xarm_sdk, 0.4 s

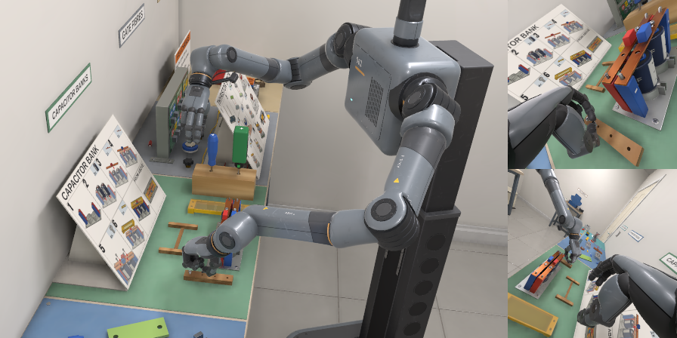R 527 -190 244, 9 19 -98, 42 88 21, 59, tips 17 9 124, 27 84 125, 6 84 125, -13 40 66. L 571 133 31, 2 -5 -100, -63 77 -5, 0, tips 17 -36 107, 25 -55 109, 6 -44 72, -13 -40 65. Base. Camera 799 1281 1056, -25 -82 -52, -97 25 6
right.set_servo_cartesian([527.3, -189.8, 243.7, 167.8, -0.2, 154.5])
right.set_gripper_position(519)
right.move_thumb(16.7, 9.0, 123.9)
right.move_index(27.0, 84.2, 125.1)
right.move_middle(5.6, 84.0, 124.7)
right.move_ring(-13.1, 40.5, 66.2)
left.set_servo_cartesian([571.2, 132.7, 30.7, -177.2, -0.7, -140.8])
left.set_gripper_position(0)
left.move_thumb(17.4, -35.7, 107.2)
left.move_index(24.7, -55.1, 108.6)
left.move_middle(5.6, -43.6, 72.3)
left.move_ring(-13.1, -40.1, 64.5)
base.move(0.0, 0.0, 0.0)

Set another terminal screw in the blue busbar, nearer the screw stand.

right.set_servo_cartesian([527.3, -189.9, 243.7, 167.8, -0.2, 154.5])
right.set_gripper_position(522)
right.move_thumb(16.6, 8.2, 123.4)
right.move_index(27.2, 84.6, 125.1)
right.move_middle(5.6, 84.1, 124.8)
right.move_ring(-13.3, 40.3, 66.1)
left.set_servo_cartesian([571.3, 132.7, 35.5, -177.2, -0.8, -140.8])
left.move_thumb(17.7, -36.8, 106.9)
left.move_index(24.7, -53.8, 108.1)
left.move_middle(5.6, -43.5, 73.1)
left.move_ring(-13.1, -40.1, 64.4)
